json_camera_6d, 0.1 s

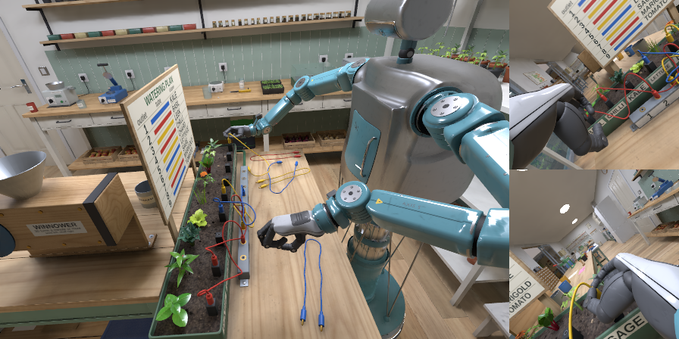R -133 -152 1198, -47 59 -66, -88 -23 42, 0, tips 19 38 106, 19 52 108, 7 45 63. L 50 192 584, -30 81 51, 95 23 19, 12, tips 17 -28 106, 18 -66 108, 7 -43 74. Base. Camera 652, -7 -84 -54
{"right": {"position": [-0.133, -0.152, 1.198], "rotation": [-0.097, -0.777, -0.622, -0.877, -0.228, 0.422], "gripper": 0.000, "thumb": [0.019, 0.038, 0.106], "index": [0.019, 0.052, 0.108], "middle": [0.007, 0.045, 0.063]}, "left": {"position": [0.050, 0.192, 0.584], "rotation": [-0.032, -0.538, 0.842, 0.955, 0.233, 0.185], "gripper": 0.012, "thumb": [0.017, -0.028, 0.106], "index": [0.018, -0.066, 0.108], "middle": [0.007, -0.043, 0.074]}, "base": [0.000, 0.000, 0.000]}

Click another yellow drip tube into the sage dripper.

{"right": {"position": [-0.133, -0.151, 1.200], "rotation": [-0.098, -0.775, -0.624, -0.877, -0.228, 0.422], "gripper": 0.000, "thumb": [0.020, 0.057, 0.092], "index": [0.023, 0.033, 0.093], "middle": [0.007, 0.045, 0.062]}, "left": {"position": [0.049, 0.192, 0.585], "rotation": [-0.032, -0.538, 0.842, 0.955, 0.233, 0.185], "gripper": 0.011, "thumb": [0.017, -0.029, 0.106], "index": [0.018, -0.065, 0.108], "middle": [0.007, -0.043, 0.074]}, "base": [0.000, 0.000, 0.000]}
